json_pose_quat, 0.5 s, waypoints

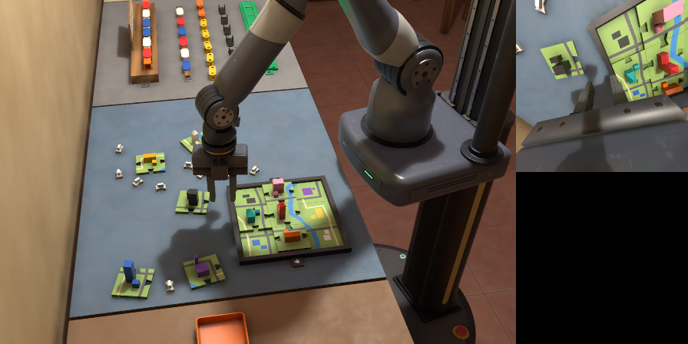R 492 19 921, 0 1 -100, -93 36 1, 32. Base. Camera 753 916 1768, -27 -71 -64, -93 36 -1
{"arm": {"position": [0.492, 0.019, 0.921], "rotation": [0.003, -0.567, 0.824, 0.005], "gripper": 0.032}, "base": [0.000, 0.000, 0.000]}

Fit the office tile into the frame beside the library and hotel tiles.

{"arm": {"position": [0.543, -0.044, 0.914], "rotation": [0.001, -0.536, 0.844, 0.003]}}
